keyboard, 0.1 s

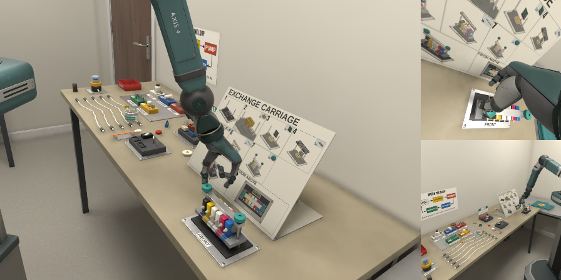R 47 446 706, -22 98 -4, 96 22 17, 28, tips 16 17 125, 15 76 125, 6 43 74. Base. Camera 541, 3 42 91, 100 -7 0

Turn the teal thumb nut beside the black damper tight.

> f1 s4 x1
